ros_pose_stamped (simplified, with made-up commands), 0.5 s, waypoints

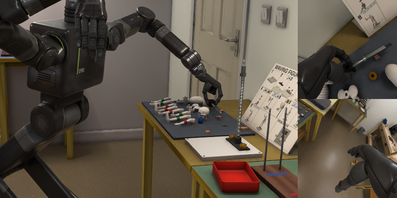R 406 -456 430, 0 0 -100, 50 -86 0, 96, tips 15 -12 123, 21 106 124, 4 106 125, -13 107 122, -28 104 102. L 404 569 55, 0 0 -100, -81 -58 0, 22, tips 15 -28 124, 24 -66 125, 6 -66 125, -10 -41 57, -22 -42 52. Base. Camera 1025 -1501 617, -40 88 -25, 91 42 3
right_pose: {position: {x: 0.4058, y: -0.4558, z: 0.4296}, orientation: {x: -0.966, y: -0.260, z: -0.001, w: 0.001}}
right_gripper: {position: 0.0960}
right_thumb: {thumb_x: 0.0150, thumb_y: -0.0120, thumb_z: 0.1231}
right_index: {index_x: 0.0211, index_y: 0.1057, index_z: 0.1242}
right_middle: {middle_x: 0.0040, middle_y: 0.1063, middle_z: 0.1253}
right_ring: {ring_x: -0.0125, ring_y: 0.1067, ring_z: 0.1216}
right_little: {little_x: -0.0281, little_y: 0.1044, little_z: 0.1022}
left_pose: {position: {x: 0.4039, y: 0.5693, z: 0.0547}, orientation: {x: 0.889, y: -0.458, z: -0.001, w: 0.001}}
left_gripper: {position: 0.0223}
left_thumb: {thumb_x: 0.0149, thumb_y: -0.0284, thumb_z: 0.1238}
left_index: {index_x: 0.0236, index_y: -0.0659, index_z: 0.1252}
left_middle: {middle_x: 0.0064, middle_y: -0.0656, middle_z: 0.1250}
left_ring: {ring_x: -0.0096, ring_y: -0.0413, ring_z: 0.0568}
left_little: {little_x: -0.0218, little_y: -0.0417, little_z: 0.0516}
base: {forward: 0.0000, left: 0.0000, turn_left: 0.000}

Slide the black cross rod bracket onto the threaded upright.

right_pose: {position: {x: 0.4061, y: -0.4566, z: 0.4291}, orientation: {x: -0.966, y: -0.260, z: -0.001, w: 0.002}}
left_pose: {position: {x: 0.4473, y: 0.5074, z: 0.1198}, orientation: {x: 0.818, y: -0.576, z: -0.007, w: 0.001}}
left_gripper: {position: 0.0077}
left_thumb: {thumb_x: 0.0170, thumb_y: -0.0508, thumb_z: 0.1161}
left_index: {index_x: 0.0217, index_y: -0.0537, index_z: 0.1209}
left_middle: {middle_x: 0.0054, middle_y: -0.0535, middle_z: 0.1198}
left_ring: {ring_x: -0.0106, ring_y: -0.0424, ring_z: 0.0557}
left_little: {little_x: -0.0213, little_y: -0.0412, little_z: 0.0520}
